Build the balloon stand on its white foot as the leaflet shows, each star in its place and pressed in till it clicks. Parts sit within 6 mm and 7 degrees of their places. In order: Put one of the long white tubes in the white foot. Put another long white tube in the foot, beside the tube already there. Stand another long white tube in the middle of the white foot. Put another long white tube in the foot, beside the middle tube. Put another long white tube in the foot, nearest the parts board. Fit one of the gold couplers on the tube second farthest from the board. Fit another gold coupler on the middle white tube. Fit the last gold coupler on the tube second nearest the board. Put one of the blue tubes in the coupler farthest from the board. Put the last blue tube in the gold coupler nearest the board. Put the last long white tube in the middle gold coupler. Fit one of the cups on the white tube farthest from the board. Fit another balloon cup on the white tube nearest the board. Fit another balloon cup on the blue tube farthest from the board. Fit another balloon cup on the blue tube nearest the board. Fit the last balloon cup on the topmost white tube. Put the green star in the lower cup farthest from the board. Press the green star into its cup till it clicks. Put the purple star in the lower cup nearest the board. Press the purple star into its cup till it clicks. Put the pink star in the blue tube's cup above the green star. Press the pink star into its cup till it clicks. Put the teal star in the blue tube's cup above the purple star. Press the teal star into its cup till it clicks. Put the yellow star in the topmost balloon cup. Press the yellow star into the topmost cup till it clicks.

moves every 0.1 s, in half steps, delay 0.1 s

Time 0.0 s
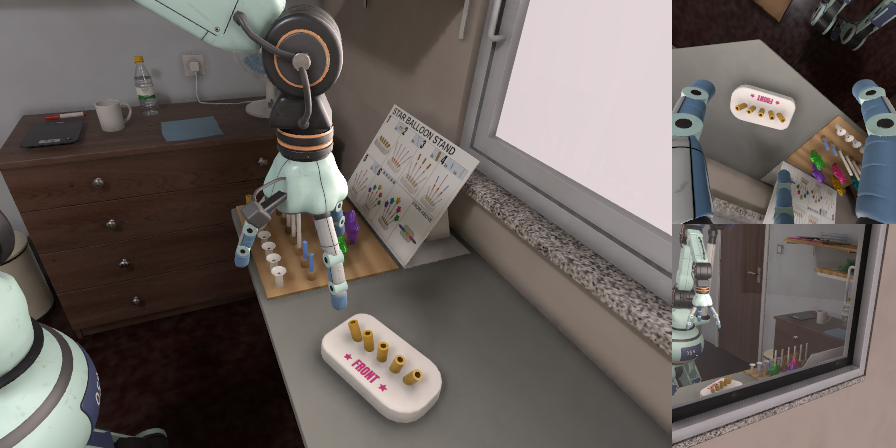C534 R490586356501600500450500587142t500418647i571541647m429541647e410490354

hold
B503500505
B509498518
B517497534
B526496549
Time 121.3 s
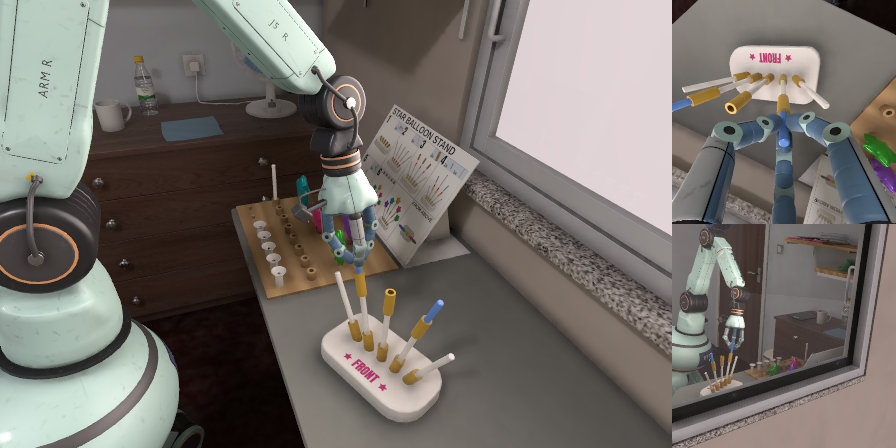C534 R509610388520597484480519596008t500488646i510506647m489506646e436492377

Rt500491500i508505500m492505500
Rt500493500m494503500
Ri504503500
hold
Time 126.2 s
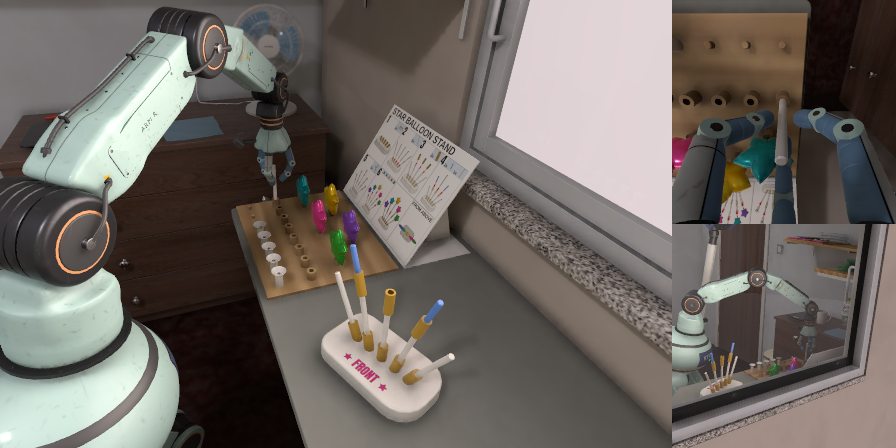C534 R459641513500600501517500599025t500479646i517510646m482510646e437540438

hold
hold
R500500500t500504500i496497500m504498500
hold
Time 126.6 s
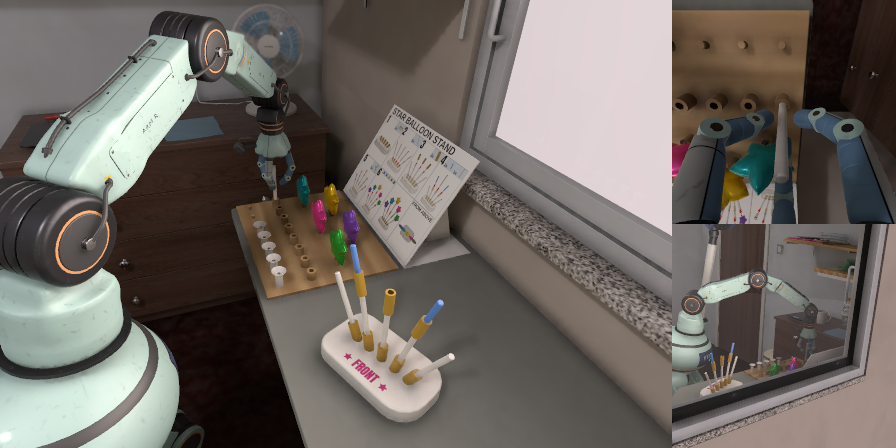C534 R459644513500600501517499599025t500480646i517510646m482510646e438541439

Rt500504500i496497500m504498500
Rt500504500i496498500m504498500
Rt500504500i496498500m504498500
Rt500504500i496498500m504498500
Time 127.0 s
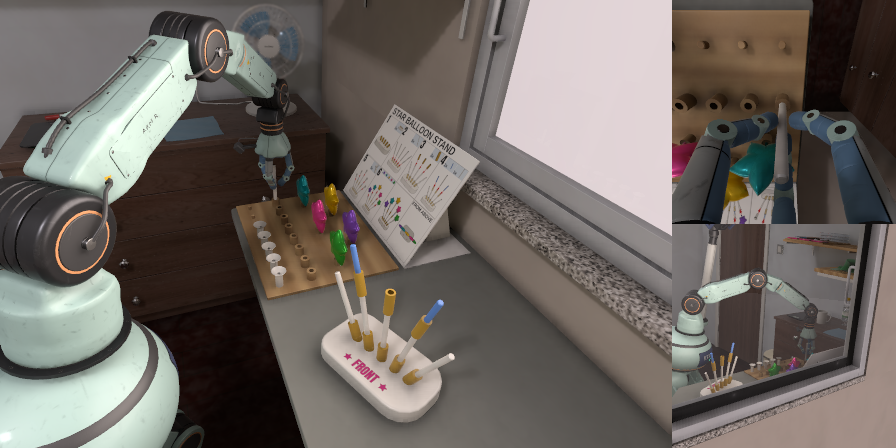C534 R459644513500600501517499599013t500485646i512507647m487507646e438541439

Rt500504500i495497500m504498500
Rt500504500i495497500m504498500
Rt500501500i498499499m502499499
Rt500504498i494497496m506497497
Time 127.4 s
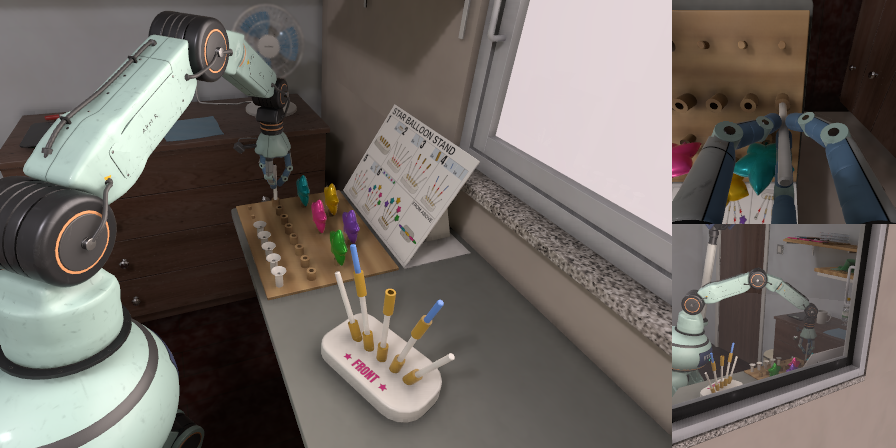C534 R459644513500600501517499599007t500488647i509505648m489506647e438541439

Rt500507496i490494493m510494494
Rt500508495i489494493m511494493
hold
hold
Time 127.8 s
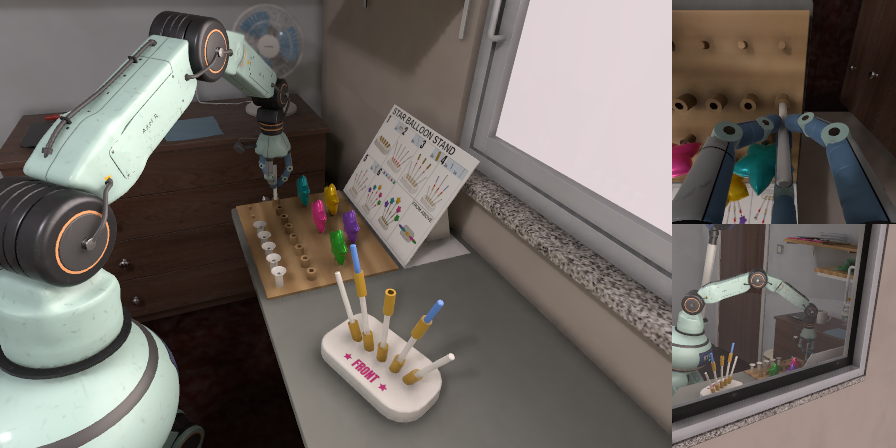C534 R459644513500600501517499599005t500489646i508505646m491505646e438541439

hold
R500482500
R500462500
R502454498
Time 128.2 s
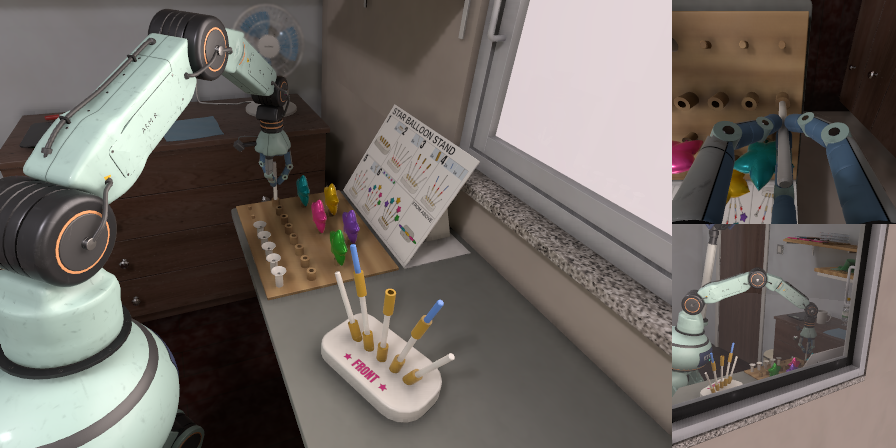C534 R459641514500600501517499599005t500489646i508505646m491505646e437540439

R505456491500498500500
R518466474
R532472456496498501500
R545478436493496503500
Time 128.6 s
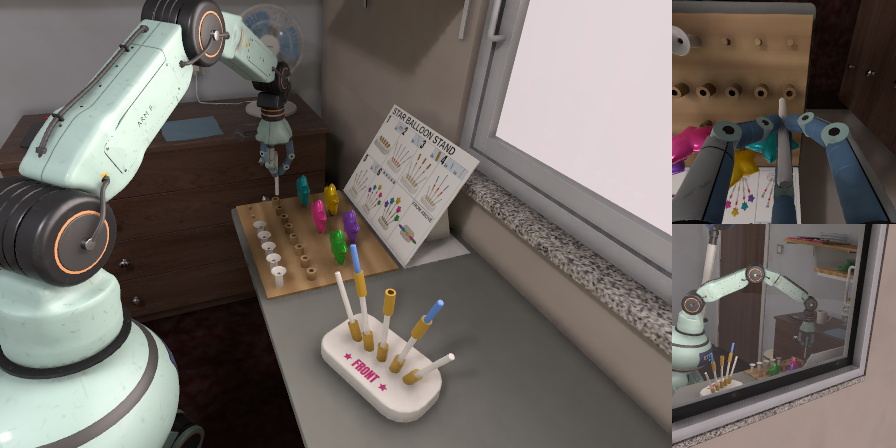C534 R462633510500600501516499599005t500489646i508505646m491505646e438534435

R554482421492494503500
R557480409491492505500
R558480407491490505500
R556480407493490505500m509494494
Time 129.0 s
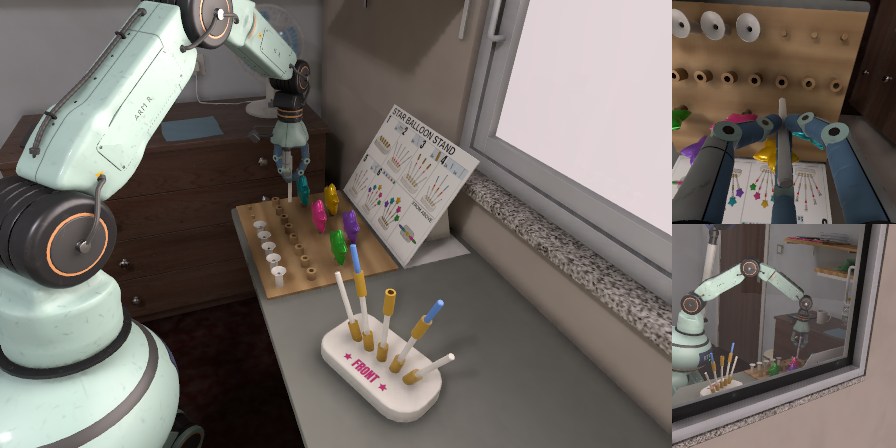C534 R473628492497600495510505599005t500489646i508505646m491505646e443525427

R553480409493490507500
R551478408495488507500
R552476406497486506500
R550476406497486506500
